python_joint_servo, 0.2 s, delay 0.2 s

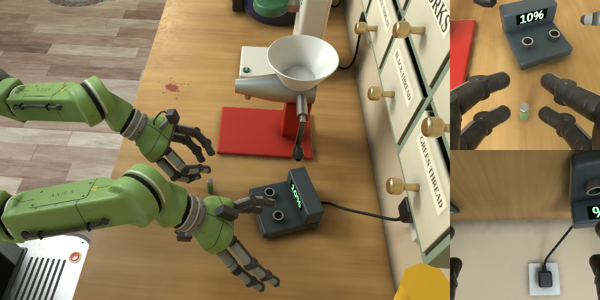R joints -8 30 29 44 159 60 80, 827 -110 124, 79 4 -62, -5 100 1, 126, tips 18 -74 147, 18 74 147, -18 74 147, -18 -74 147. L joints -16 -7 56 61 8 -69 122, 692 63 113, 79 -6 -62, -7 -100 0, 27, tips 18 21 147, 18 -22 146, -18 -22 146, -18 22 146. Torso joints 783. Camera 784 -408 778, -5 61 -79, 100 8 -1
right.servo_j([-0.139, 0.519, 0.512, 0.767, 2.776, 1.045, 1.403])
right.gripper.move(0.126)
right.move_thumb(0.018, -0.074, 0.147)
right.move_index(0.018, 0.074, 0.147)
right.move_middle(-0.018, 0.074, 0.147)
right.move_ring(-0.018, -0.074, 0.147)
left.servo_j([-0.285, -0.122, 0.972, 1.071, 0.135, -1.210, 2.136])
left.gripper.move(0.027)
left.move_thumb(0.018, 0.021, 0.147)
left.move_index(0.018, -0.022, 0.146)
left.move_middle(-0.018, -0.022, 0.146)
left.move_ring(-0.018, 0.022, 0.146)
torso.move(0.783)

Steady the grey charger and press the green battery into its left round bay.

right.servo_j([-0.139, 0.518, 0.519, 0.772, 2.773, 1.057, 1.397])
left.servo_j([-0.286, -0.122, 0.975, 1.082, 0.142, -1.228, 2.140])
left.gripper.move(0.028)
left.move_thumb(0.018, 0.021, 0.146)
torso.move(0.772)
